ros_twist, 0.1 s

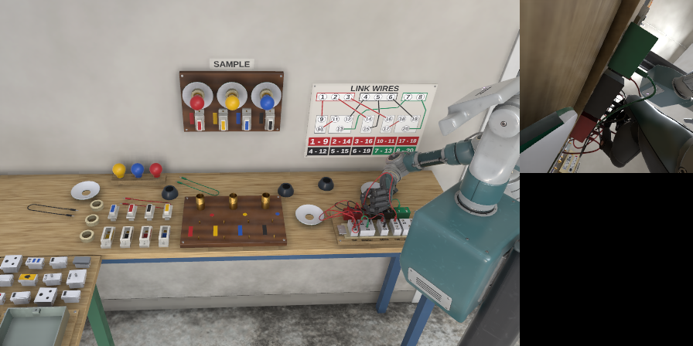R 433 -205 918, 35 92 -18, -93 36 0, 0, tips 17 39 106, 19 52 108, 7 45 63, -10 42 56, -22 41 51. Base. Camera -188 763 1916, 59 -51 -63, -63 -78 3

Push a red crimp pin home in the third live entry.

twist: {linear: {x: -0.004, y: 0.005, z: -0.018}, angular: {x: 0.00, y: 0.00, z: 0.00}}
gripper: {position: 0.000}
thumb: {thumb_x: 0.000, thumb_y: 0.000, thumb_z: 0.000}
index: {index_x: 0.000, index_y: 0.000, index_z: 0.000}
middle: {middle_x: 0.000, middle_y: 0.000, middle_z: 0.000}
ring: {ring_x: 0.000, ring_y: 0.000, ring_z: 0.000}
little: {little_x: 0.000, little_y: 0.000, little_z: 0.000}
cmd_vel: {linear: {x: 0.000, y: 0.000}, angular: {z: 0.00}}
